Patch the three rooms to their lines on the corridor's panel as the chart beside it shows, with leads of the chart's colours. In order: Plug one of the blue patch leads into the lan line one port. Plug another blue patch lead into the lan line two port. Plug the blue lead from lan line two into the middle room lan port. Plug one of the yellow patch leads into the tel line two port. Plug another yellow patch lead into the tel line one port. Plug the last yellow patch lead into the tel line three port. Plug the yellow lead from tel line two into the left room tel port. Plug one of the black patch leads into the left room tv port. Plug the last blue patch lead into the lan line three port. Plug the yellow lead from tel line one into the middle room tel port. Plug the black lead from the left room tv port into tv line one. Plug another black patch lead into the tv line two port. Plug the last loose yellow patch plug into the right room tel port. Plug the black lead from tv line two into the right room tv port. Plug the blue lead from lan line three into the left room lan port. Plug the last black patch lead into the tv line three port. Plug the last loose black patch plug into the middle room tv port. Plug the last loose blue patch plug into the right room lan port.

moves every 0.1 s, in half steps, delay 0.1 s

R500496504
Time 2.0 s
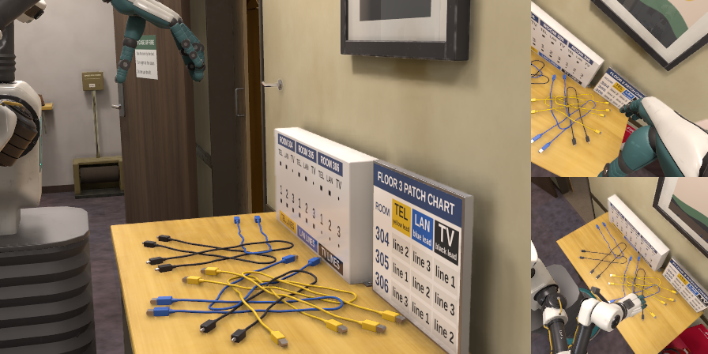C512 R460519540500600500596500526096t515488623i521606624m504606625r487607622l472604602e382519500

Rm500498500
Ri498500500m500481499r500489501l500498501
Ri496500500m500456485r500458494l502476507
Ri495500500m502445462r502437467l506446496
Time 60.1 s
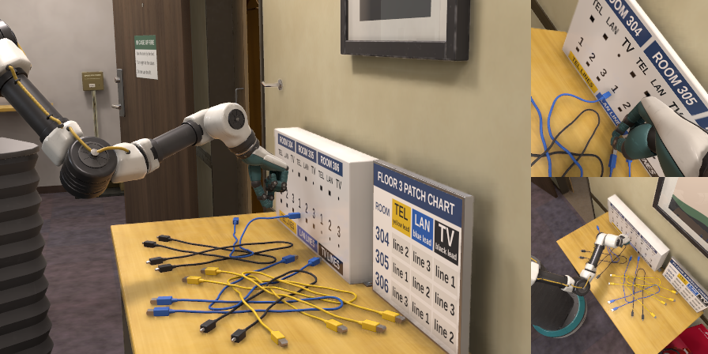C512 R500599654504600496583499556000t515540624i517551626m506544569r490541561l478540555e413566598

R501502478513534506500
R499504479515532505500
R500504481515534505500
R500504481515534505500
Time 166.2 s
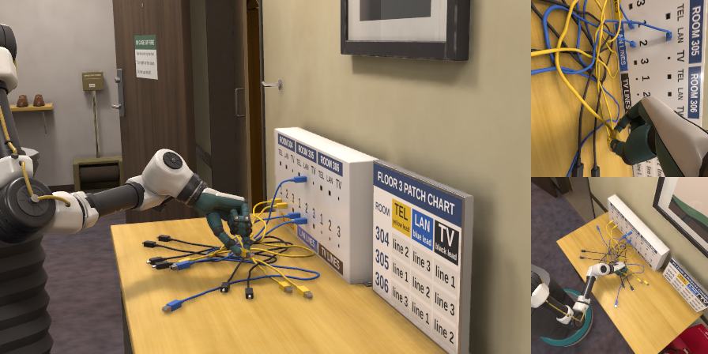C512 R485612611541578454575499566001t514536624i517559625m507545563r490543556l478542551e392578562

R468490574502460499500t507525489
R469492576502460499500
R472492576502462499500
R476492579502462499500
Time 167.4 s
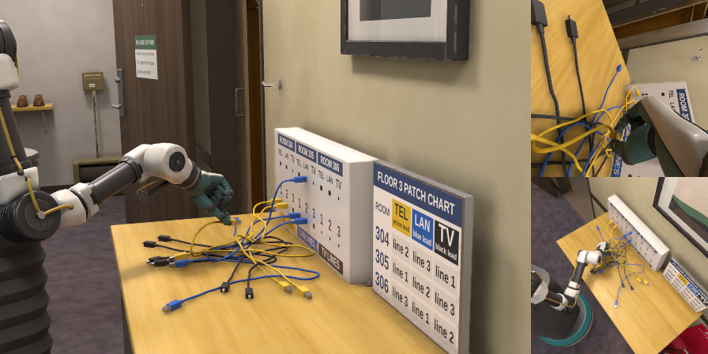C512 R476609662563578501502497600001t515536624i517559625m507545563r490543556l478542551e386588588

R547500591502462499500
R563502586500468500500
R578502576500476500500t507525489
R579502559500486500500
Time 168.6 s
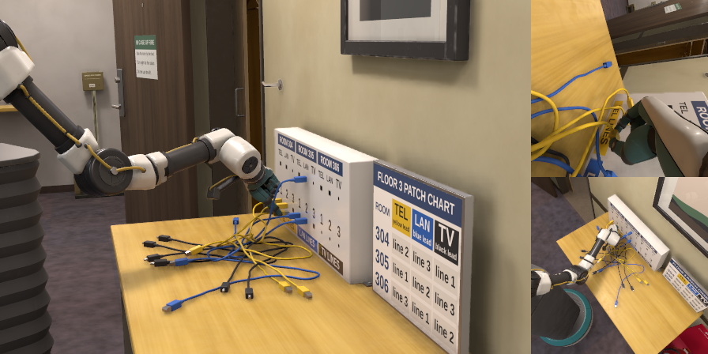C512 R504612690560578520473496596001t517535624i517559625m507545563r490543556l478542551e415572618

hold
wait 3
R499492503499500494500
R506490506497500488500
R506492506495500489500
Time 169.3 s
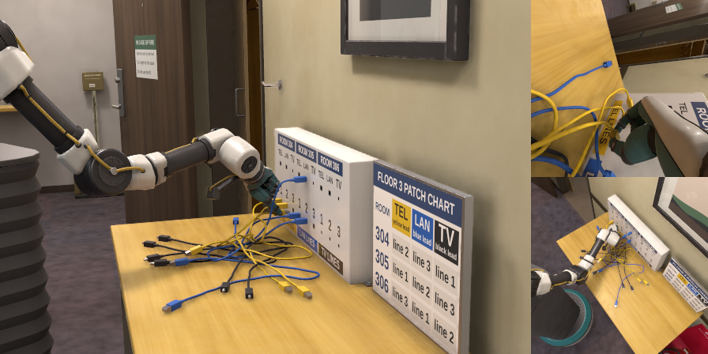C512 R505611690562576519473497596001t517535624i517559625m507545563r490543556l478542551e415572618

R507494503
R507496503
R507496503
R506496501
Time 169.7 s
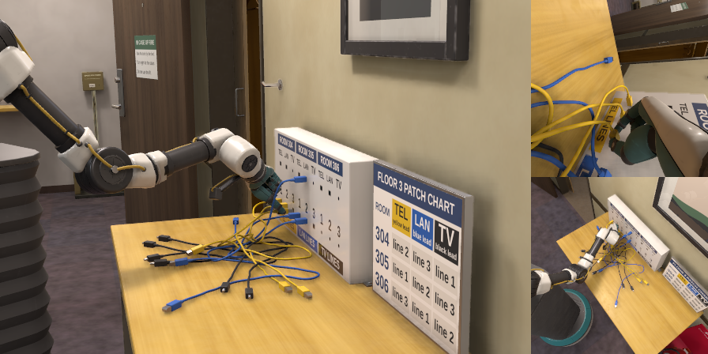C512 R507611691565574518473500596001t517535624i517559625m507545563r490543556l478542551e416571620

R504496500500498500500
R506496499500496500500
R507496500
R507496500500498500500
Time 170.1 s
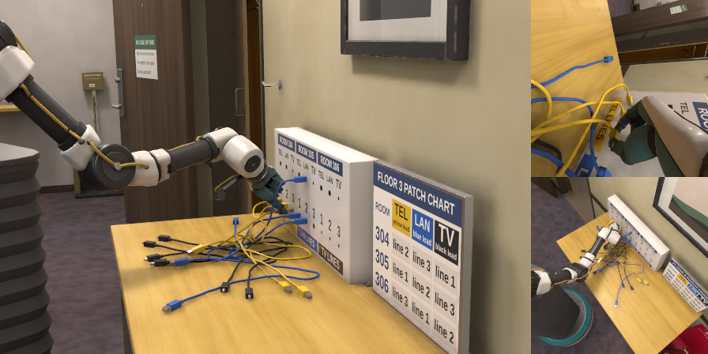C512 R508611691564574519472500596001t517535624i517559625m507545563r490543556l478542551e417570620

R507496500502498499500
R506496499
hold
hold
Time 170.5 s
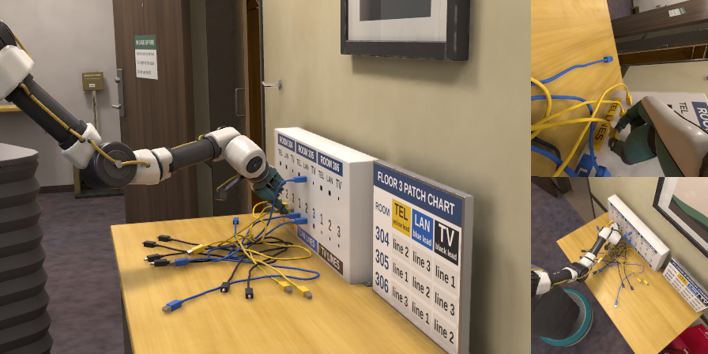C512 R508611691564574520470499595001t518536624i518559625m507545563r490543556l478542551e418569620

hold
Rt502525489
R507498500
R510498501
R510496501
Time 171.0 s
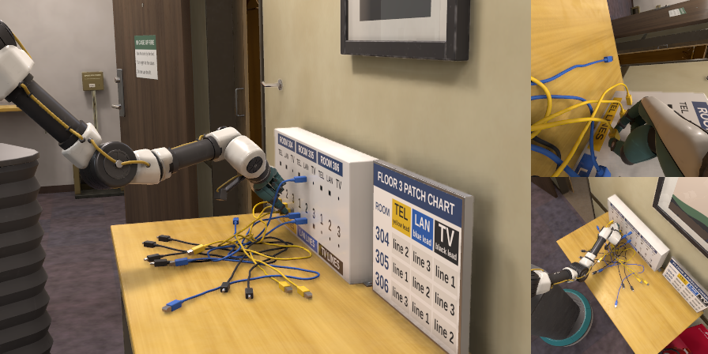C512 R508611691564574520470499595001t518536624i518559625m507545563r490543556l478542551e418569620

hold
hold
R503496501t502513496i501487495
R497496499500500500500t501500500i500499500
R497498499499502503500t500498500i500502500
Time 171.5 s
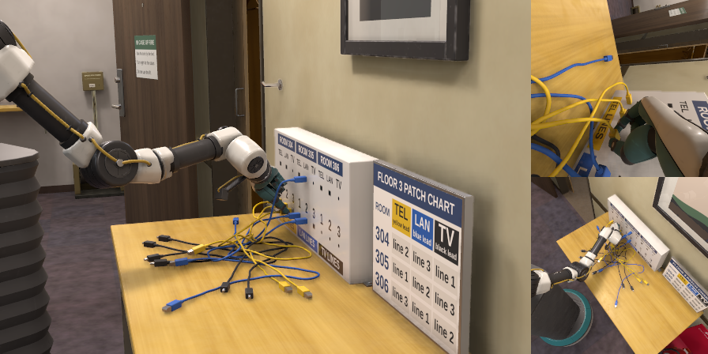C512 R509611691564574520470499595001t517536624i518560625m507545563r490543556l478542551e418569621

R496500500499504506500t500497500i500503500
R488500500499504506500
R479498497497504507500
R474496495497504507500i500499500
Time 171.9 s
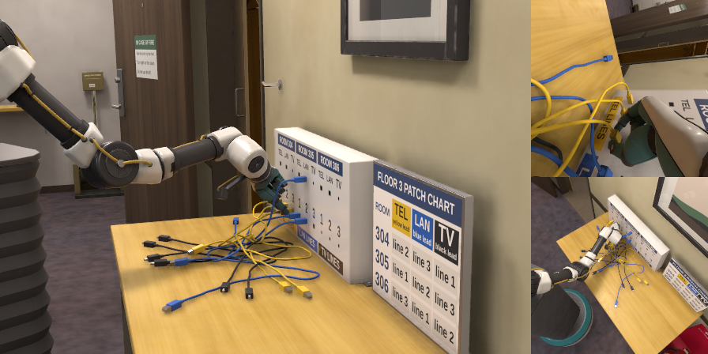C512 R508612691562576519472499596006t517532624i517563625m507545563r490543556l478542551e418569621

R475496494
R485496498
R493498500t499499500i499501500m500499505r500500503l500500502
Rt499498500m500499506r500497506l500499503
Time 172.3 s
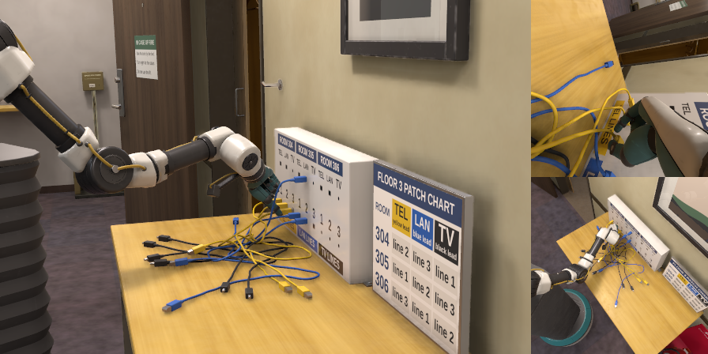C512 R504612690560578517474500597006t517532624i518562625m507545563r490543556l478542551e415572620

Ri498501500m500500506r500499504l501498506
Rt499499500i499501500m499500506r500498505l500499504
R500496500498500501500t499504500i500496500m499500506r500499505l501499505
R503496501i500496500
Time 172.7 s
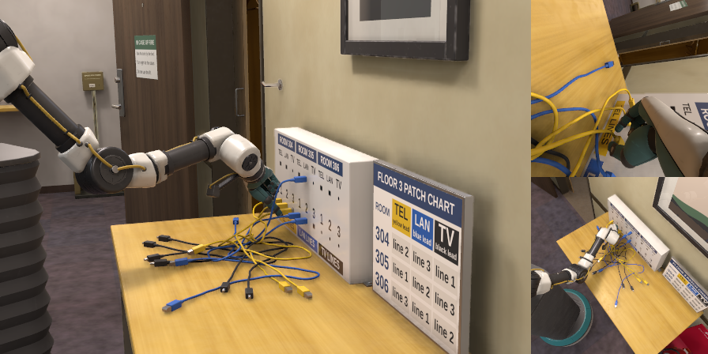C512 R504612690560578517474500597008t516530624i516563625m507544570r490541561l478540556e415572620

R503496501i500495500m500500502
R502496499t500503500i500495500
Rt499498500i500495500
R501496502t500506498i501493497
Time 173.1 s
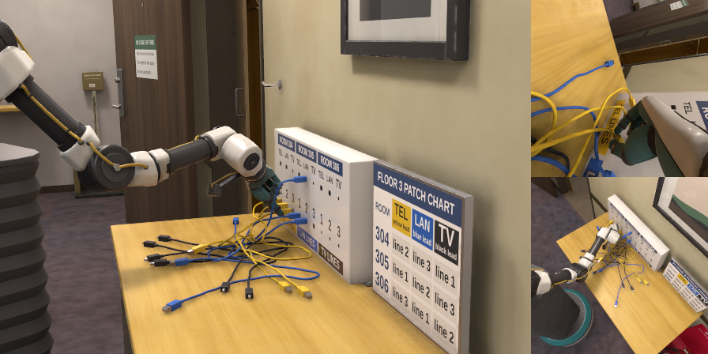C512 R505612690559579516474500597002t516534624i516559626m506544574r490540566l479539559e416571621

R501494502t501520492i503481491m500500497r500500498l500500498
R504492502t504533485i506472484r500500497
R507492503t503534484i506470483m500500497l501500497
R515492502i506472484m500500497r500500497
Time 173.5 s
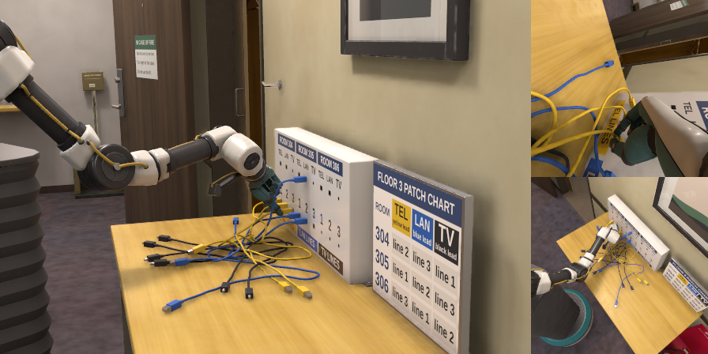C512 R505612691559579516474500596000t516537623i517553624m506544572r490540564l479539558e416570621

R520492502t503530485i506471483m500500497r500500497l501501498
R524492501i506470483m500500497l500500498
R527494502t502530485m500500497r500500497l500500498
R527494502
